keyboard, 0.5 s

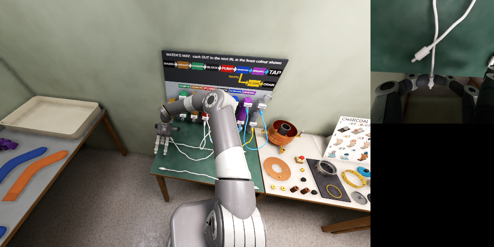R -158 881 623, -17 98 -9, -7 -11 -99, 7, tips 0 -18 157, 30 125 157, 0 12 160, -30 125 157. Base. Head -8 48. Camera 1712, 0 74 67, 100 0 0

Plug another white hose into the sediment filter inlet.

> a12 r106 w40 e11 l1 x7
